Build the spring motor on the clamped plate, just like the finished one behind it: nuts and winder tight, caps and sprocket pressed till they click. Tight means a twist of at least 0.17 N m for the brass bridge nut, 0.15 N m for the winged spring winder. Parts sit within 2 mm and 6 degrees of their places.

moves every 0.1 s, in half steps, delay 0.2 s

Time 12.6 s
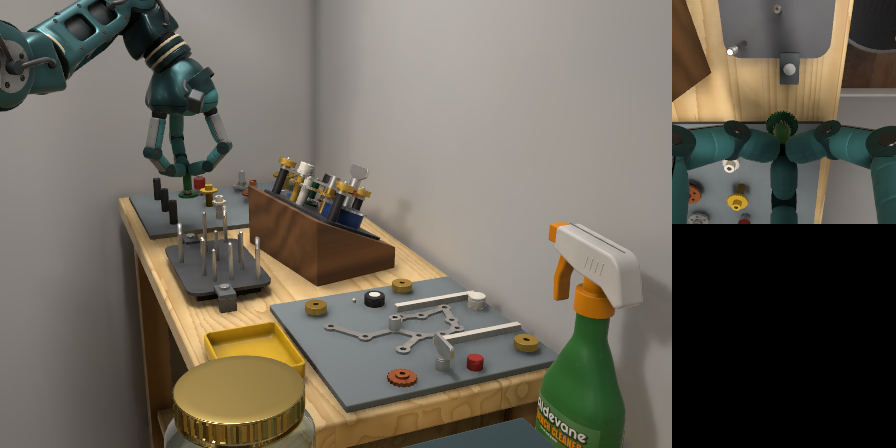C519 R453567502500600501401500516006t500487636i509505636m491505636e412523444

R546490392499536502500
R550490397498536499500
R547494409498534499500
R540500424498532499500
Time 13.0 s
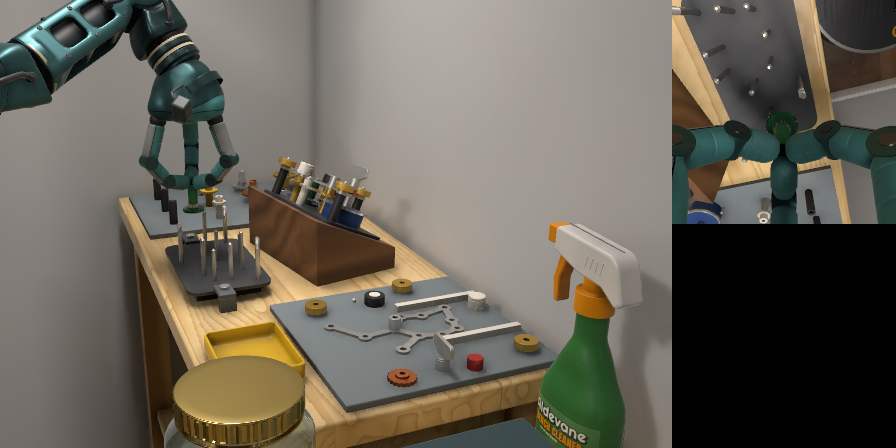C519 R460565479499600501408499540006t500487636i509505636m491505636e410525432

R528516447498520499500
R518532467i493495495m507494494
R508528486i493495495m507494494
Ri493495495m507494494
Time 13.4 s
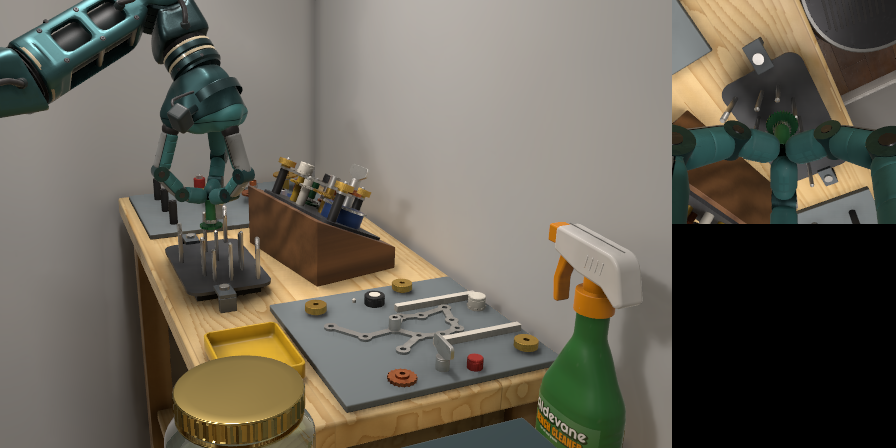C519 R468565463500600501419499559006t500487636i509505636m491505636e409526427

R500500500i493495494m507494494
Ri493495494m507494494
R500500500i493495494m507494494
R497504501i493495494m507494494
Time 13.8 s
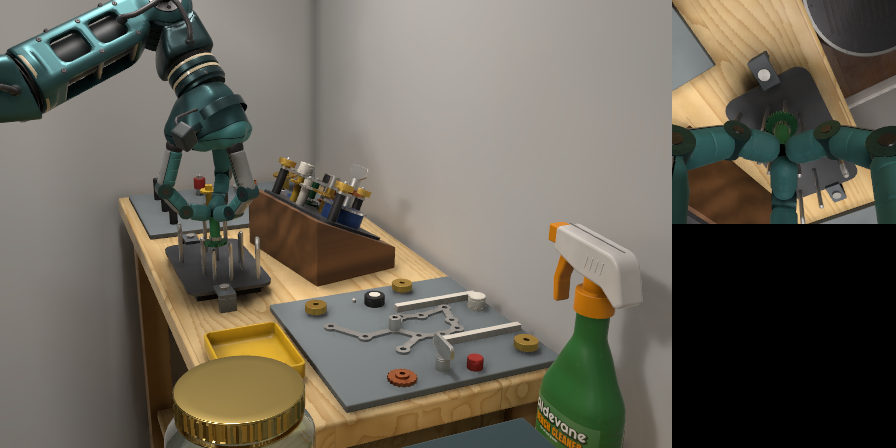C519 R469568461500600501419500559006t500487636i509505636m491505636e409526426

R496508500497500501500i493495494m507494494
R496510500i493495494m507494494
R499510502i493495494m507494494
R500512500i494495494m507494494
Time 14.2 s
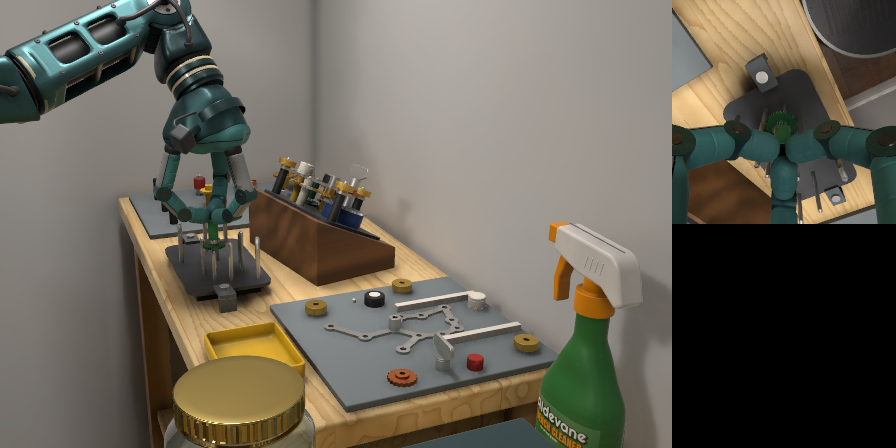C519 R468569461500600500419500559006t500487636i509505636m491505636e408526426

R501512498i494495494m507494494
R501512498t500506495i494495494m507494494
R501512498i494495495m507494494
R501512498i494494495m507494494
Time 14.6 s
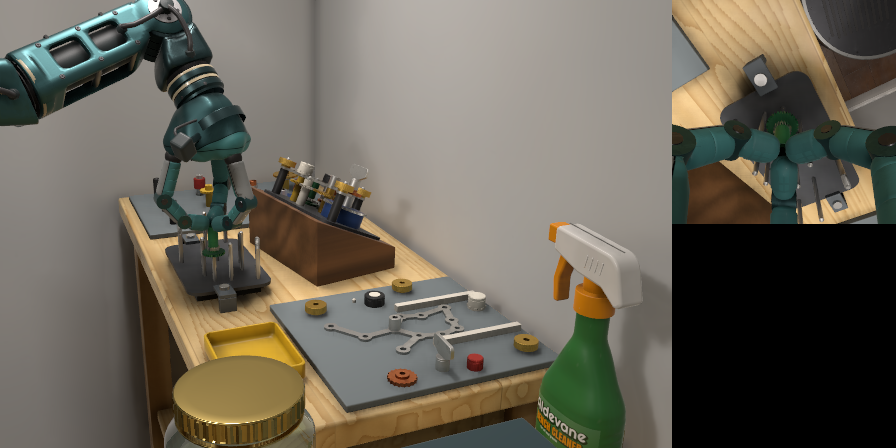C519 R468572461500600499419500559006t500487636i509505636m491505636e408526426

R501510498i494494495m507494494
R500510500i494494495m507494495
R500512500i494494495m507494495
R500514500i494494495m506494495
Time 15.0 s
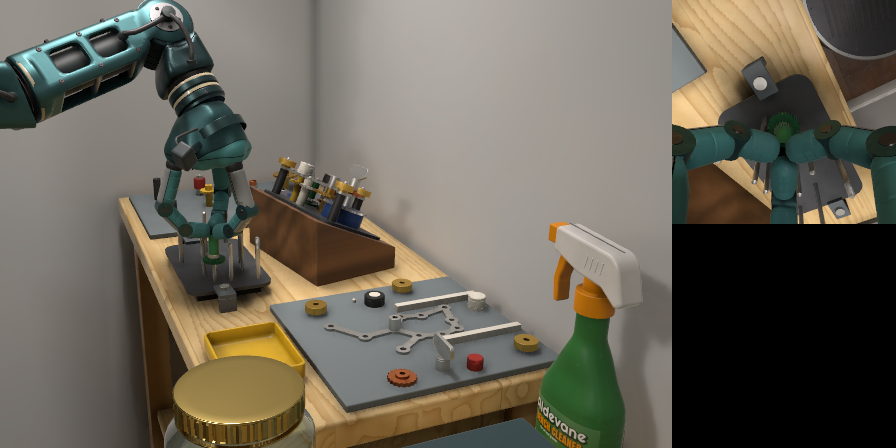C519 R469574461500600499419500559006t500487636i509505636m491505636e408526425

R501512498t500506496i495495496m505494495
R501512498t500505497i496496497m504495497
R501512498t500505496i496496496m504495496
R501512498i495495496m505494495
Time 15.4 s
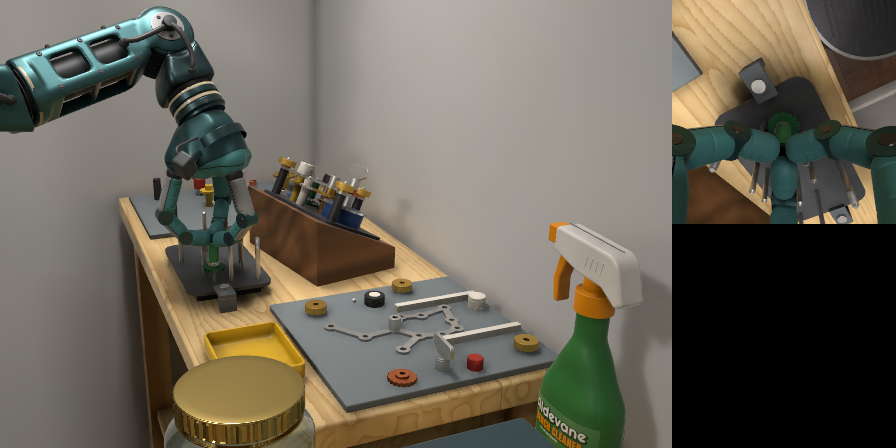C519 R468577461500600500419500559006t500487636i509505636m491505636e408526425

R501512498t500506495i494494495m506494494
R501512498i494494494m507493494
R501512498i494494494m507493494
Ri494494495m507493494
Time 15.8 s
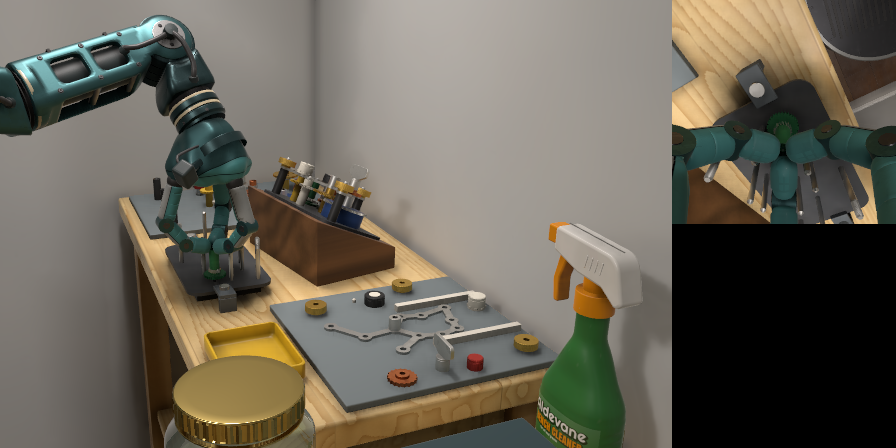C519 R468579461500600499419500559006t500488636i509505636m490506636e407526425

Ri494494495m507493494
Ri494494495m507493494
Ri494494495m507493494
Rt500505497i495495496m505495496
Rt500502499i498498499m502498499
Rt500499500i501500500m499500500
Rt500498500i501501500m499501500
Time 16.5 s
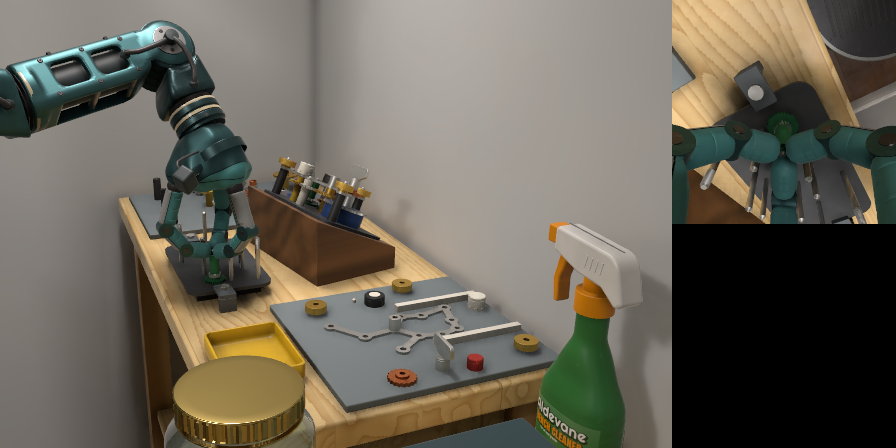C519 R468580461500600499419500559006t500488636i509505636m490506636e407526425

Rt500497500i502501500m498501500
Rt500497500i503502500m497502500
Ri504502500m497502500
hold
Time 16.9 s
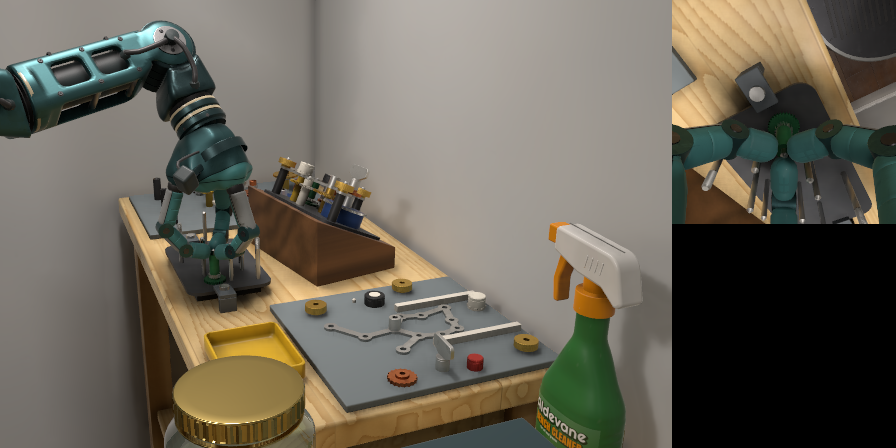C519 R469580461500600499419500559010t500486636i511506636m489506637e407526425

R499498502
R502482501t500500501
R505464503t500497501i502501500m497502500
R519450512t500496501i503502500m496502500
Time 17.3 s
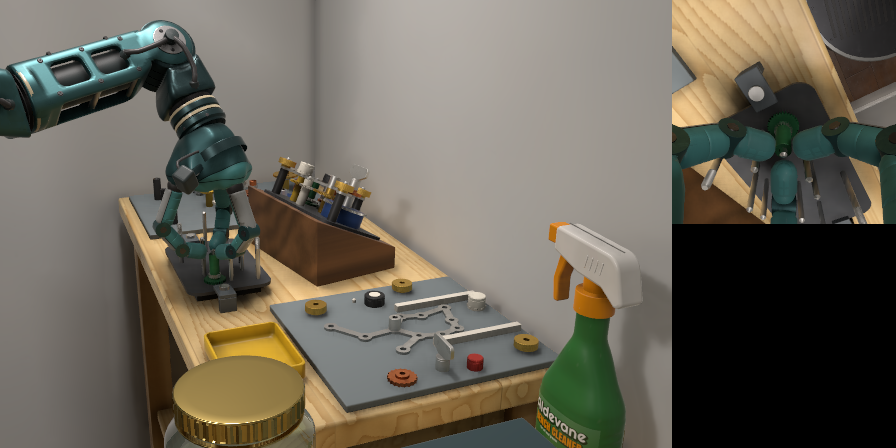C519 R468580461500600499419500559015t500484636i514508636m487508637e407526425

R531446519
R534456521t500498500
R529472518
R517488511
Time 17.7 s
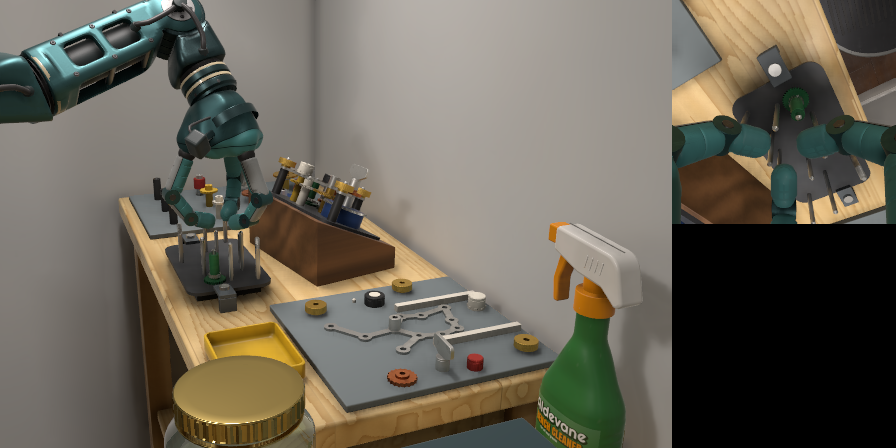C519 R473570463500600500419500559022t500481637i517510636m483510637e411526428

hold
hold
hold
B500500503
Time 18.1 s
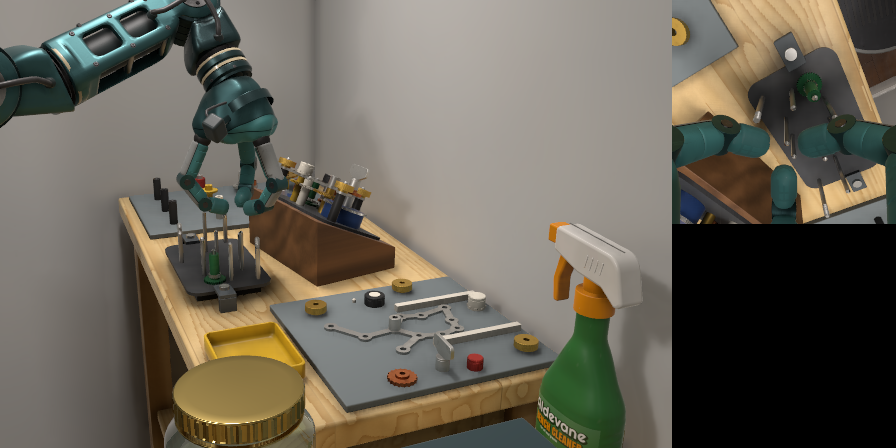C519 R476567465500600499419500559023t500480637i517510637m483510637e415525432

R500500500 B500500510
B500500523
B500500536
R499500502 B500500547
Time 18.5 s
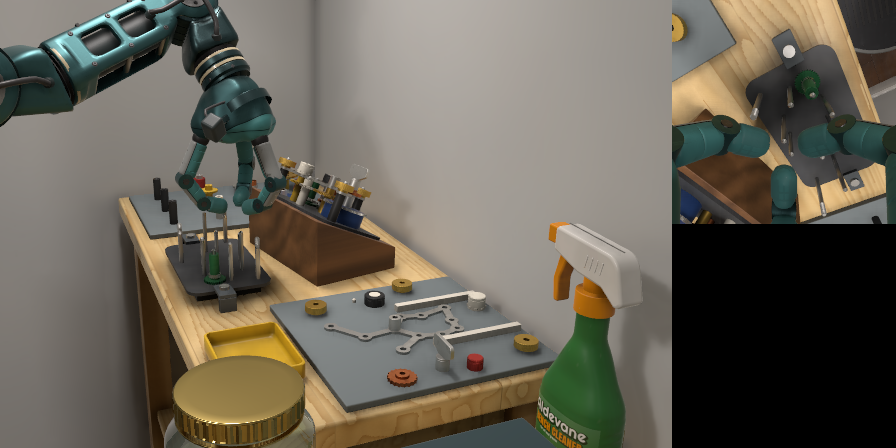C519 R475567466500600499418500557023t500480637i517510637m483510637e415525432

B500500556
B500500565
R499498502 B500500572
B500500577
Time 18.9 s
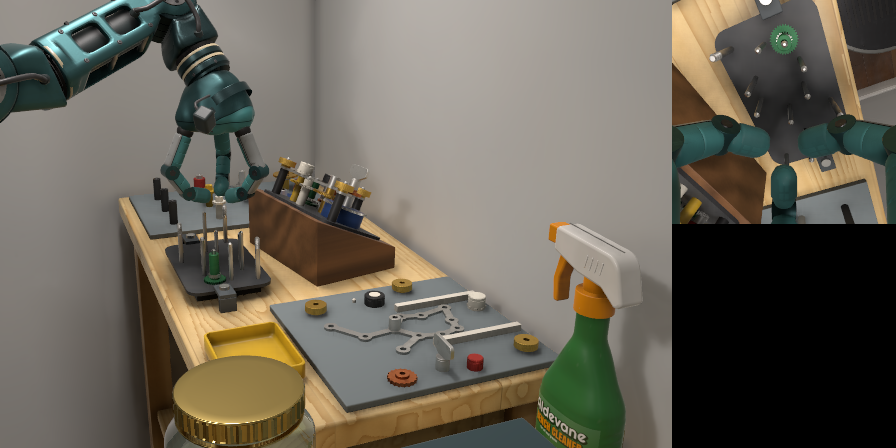C519 R467567479500600499411500545023t500480637i517510637m483510637e412525436

B500500580
B500500582
B500500583
B500500581
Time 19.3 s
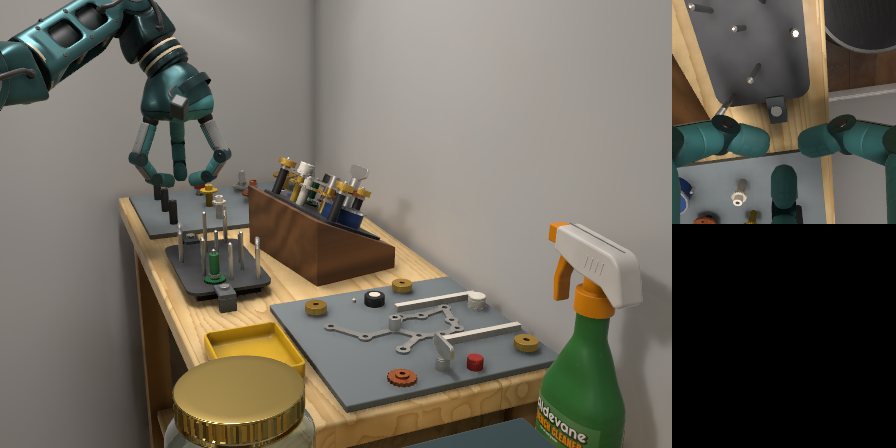C519 R451567496500600499403500524023t500480637i517510637m483510637e407525441

B500500576
B500500570
B500500562
B500500553
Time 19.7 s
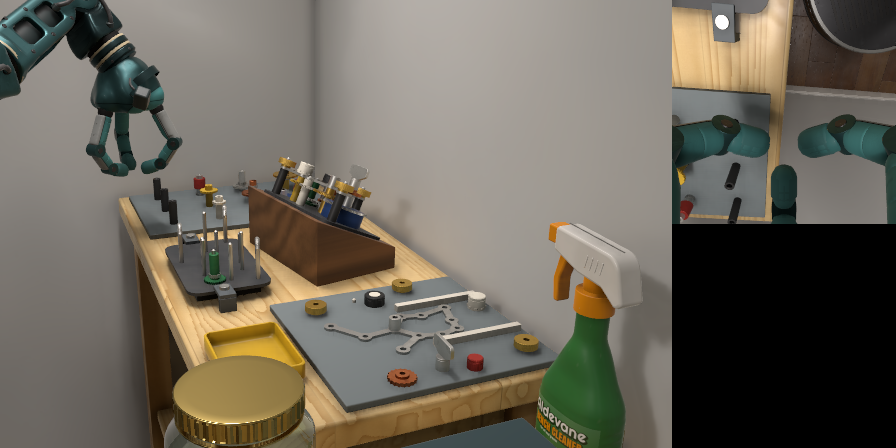C519 R431567509500600499400500502023t500480637i517510637m483510637e401525446

B500500543
B500500532
R503500499 B500500520
B502500508
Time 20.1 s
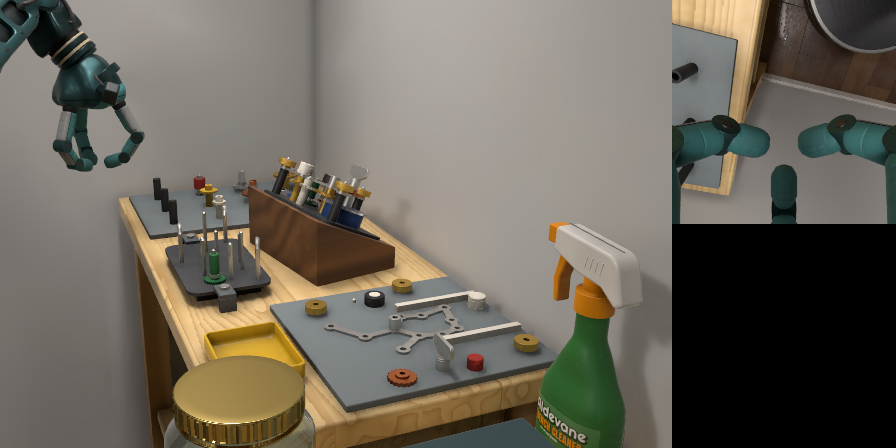C519 R417567514500600499401500487023t500480637i517510637m483510637e396525448

B510500503
B523500504
B530500507
B526500506
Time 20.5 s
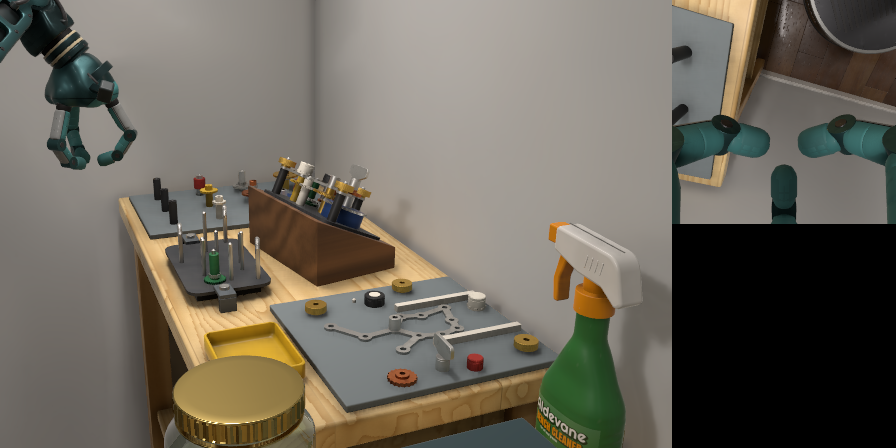C519 R415567517501600500401501485023t500480637i517510637m483510637e395525450

R503504507
hold
hold
hold
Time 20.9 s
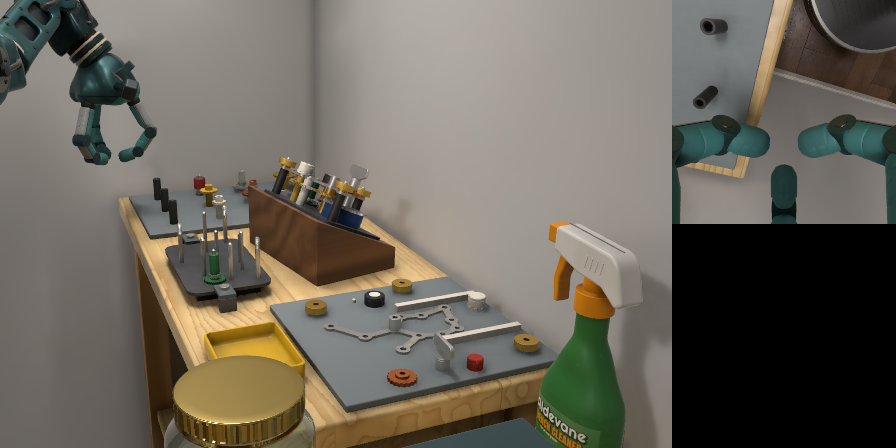C519 R419568527500600499401500483023t500480637i517510637m483510637e399525458

hold
hold
hold
hold
